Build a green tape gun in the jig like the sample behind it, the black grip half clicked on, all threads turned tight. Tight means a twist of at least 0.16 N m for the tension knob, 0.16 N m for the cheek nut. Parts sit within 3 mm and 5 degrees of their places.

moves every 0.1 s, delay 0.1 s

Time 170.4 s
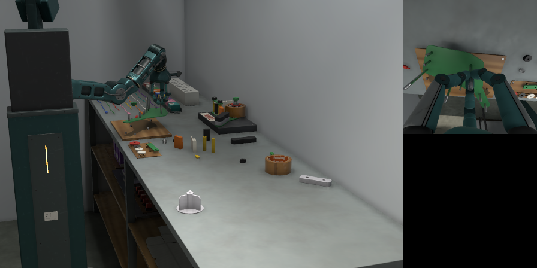C516 R453653909500600500488500401001t500493651i509505651m492505651e410631854

Ri466483471m535484469
Ri466483471m535485469
Ri466483471m535485469
R497500501500498500500i466483471m535485469
R493502504500494500500i466483471m535485469
R488505508500489500500i466483471m535485469
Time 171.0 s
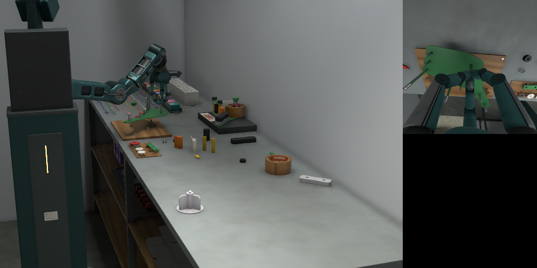C516 R452653909500600500490500401001t500493651i509505651m492505651e409631855

R483508511500485501500i466483471m535485469
R480509512500482501500i466483471m535485469
R479509513499481501500i466483471m535485469
R482509511499484500500i466483471m535485469
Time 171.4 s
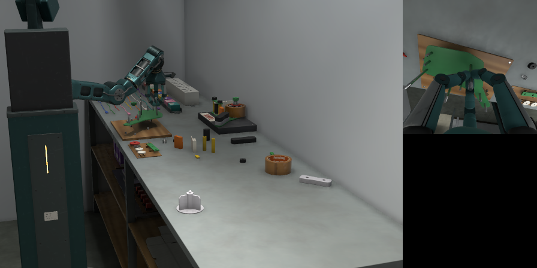C516 R445657914500600500512500401001t500493651i509505651m492505651e407632857

R487510508500488500500i466483471m535485469
R492510505500493501500t501523485i466483471m535485469
R496507502500497501500t501523485i466483471m535485469
R499504501t501523485i466483471m535485469
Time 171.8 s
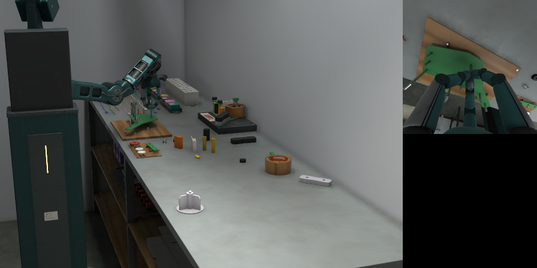C516 R440661917499600499527499404001t500493651i509505651m492505651e405633858

R499502500t501523485i466483471m535485469
R500501500500500500500t501523485i466483471m535485469
Rt501523485i466483471m535485469
Rt501523485i466483471m535485469
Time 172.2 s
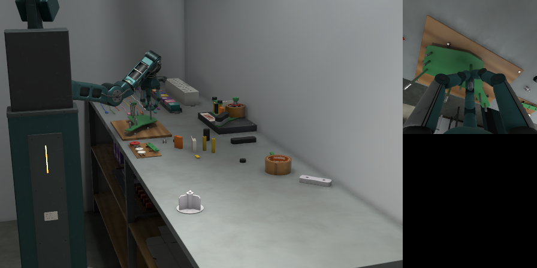C516 R440662917500600499528499404001t500493651i509505651m492505651e405634858

Rt501523485i466483471m535485469
Rt501523485i466483471m535485469
Rt501523485i466483470m535485468
Rt501523485i466483470m535485468
Rt501523485i466483471m535485469
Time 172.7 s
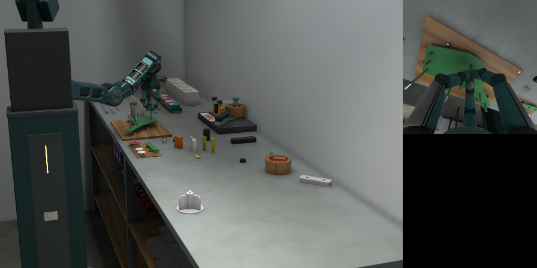C516 R440662917500600499528499404001t500493651i509505651m492505651e405634858

Rt501523485i466483471m535485469
R499501499t501523485i466483470m535485468
R500502500500500501500i466483470m535485468
R500503500501501502500i466483470m535485468
R500503500501501502500i466484470m535485468
R500504499i466484470m535485468
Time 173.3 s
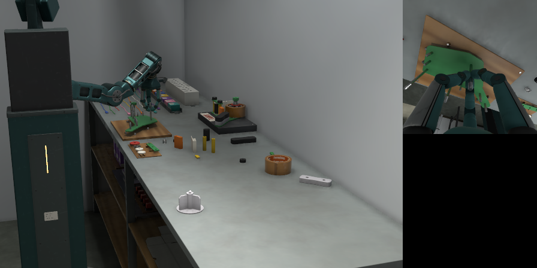C516 R440663917498600500527501404001t500493651i509505651m492505651e405635858

R500503500500501502500i466484470m535485468
R500504500i466484470m535485468
R500504500i466484470m535485468
R500505499i466484470m535485468
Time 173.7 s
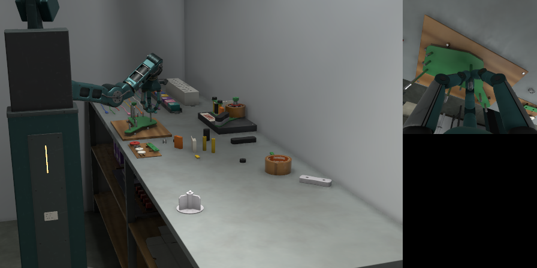C516 R440665917496600500526501403001t500493651i509505651m492505651e405635857

R500504499t501522485i466484470m535485468
R499504500t501522485i466484470m535485468
R499504500i466484470m535485468
R500504500i466484470m535485468
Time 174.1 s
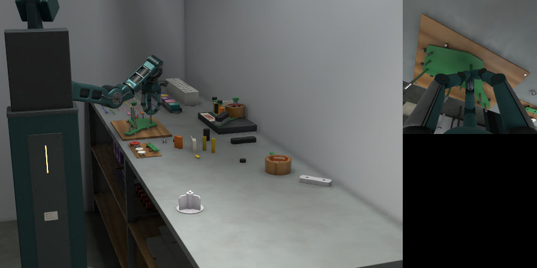C516 R440667917496600500526501403001t500493651i509505651m492505651e405637857

Ri466484470m535485468
Rt501522485i466484470m535485468
Rt501522485i466484471m535485468
Rt501520487i469485474m532484472
Rt500510495i484493491m517493490
Rt500499500i499500500m500500501
